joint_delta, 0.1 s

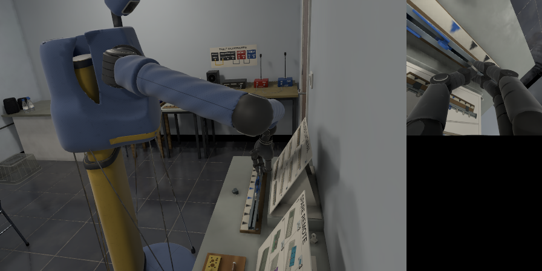R joints 75 46 -100 112 -58 -7 42, 631 -127 78, -4 33 -94, -32 89 32, 0, tips 0 -5 174, 15 7 177, -15 3 176. Torso joints 827. Base. Camera 287 -1400 798, 6 93 -37, 99 -10 -10

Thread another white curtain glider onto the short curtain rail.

R502512499506498504495500t500520487i500482490m500484492 B500500500
